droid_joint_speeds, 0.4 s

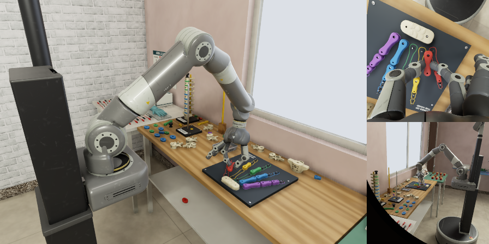R joints 17 43 19 95 -38 65 -115, 596 -53 67, -18 -6 -98, -33 94 0, 8, tips 0 -17 176, 30 113 166, 0 15 178, -30 114 166. Torso joints 709. Base. Camera -127 -684 644, 53 76 -37, 82 -58 0

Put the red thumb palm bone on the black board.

[-0.03, -0.02, 0.07, 0.17, -0.16, -0.16, -0.29, 1.00, 0.000, 0.000, 0.000, 0.000, 0.000, 0.000, 0.000, 0.000, 0.000, 0.000, 0.000, 0.000, 0.000, 0.000, 0.000, 0.000]
